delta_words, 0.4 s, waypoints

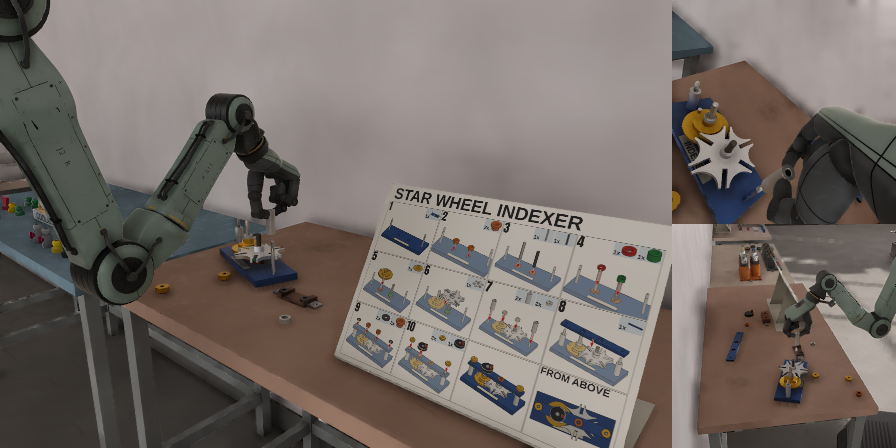R -139 295 1101, 0 100 0, 58 0 81, 6, tips 22 37 128, 24 71 130, 8 54 76, -14 51 68. Base. Camera 442, 0 27 96, 100 1 0

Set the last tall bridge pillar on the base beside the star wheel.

R right 2 down 24 away 2 close 6t501505498i501493496m500500500r500500500 B500500500
